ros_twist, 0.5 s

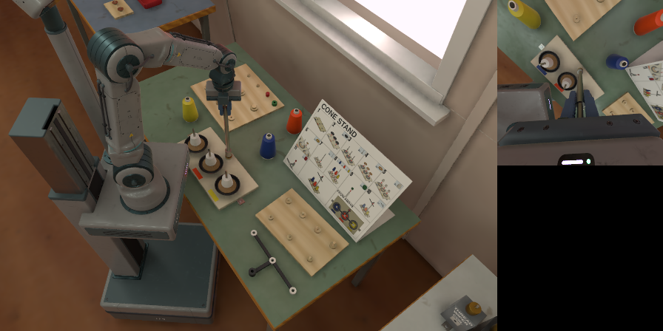R 310 260 279, 0 1 -100, 100 5 0, 15. Base. Camera 444 -636 1236, -4 58 -82, 100 6 0

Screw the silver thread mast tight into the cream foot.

twist: {linear: {x: 0.001, y: 0.000, z: -0.002}, angular: {x: -0.01, y: 0.00, z: -0.27}}
gripper: {position: 0.028}
cmd_vel: {linear: {x: 0.000, y: 0.000}, angular: {z: 0.000}}
